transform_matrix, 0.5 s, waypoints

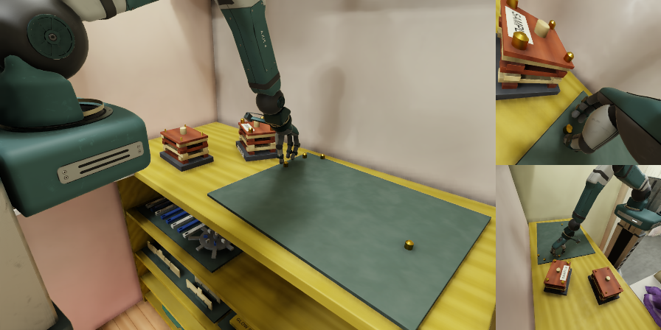R 669 -32 42, 0 0 -100, 100 -8 0, 34, tips 15 23 124, 24 71 125, 7 72 125. Base. Camera -106 -461 424, 72 55 -42, 60 -80 -1
matrix: 0.075 0.997 -0.004 0.669 0.997 -0.075 -0.002 -0.032 -0.002 -0.004 -1.000 0.042; gripper: 0.034; thumb: 0.015 0.023 0.124; index: 0.024 0.071 0.125; middle: 0.007 0.072 0.125
base: 0.000 0.000 0.000

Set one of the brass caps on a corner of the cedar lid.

matrix: 0.075 0.997 -0.003 0.669 0.997 -0.075 -0.002 -0.032 -0.002 -0.002 -1.000 0.027; gripper: 0.017; thumb: 0.015 0.031 0.124; index: 0.024 0.061 0.125; middle: 0.006 0.062 0.125
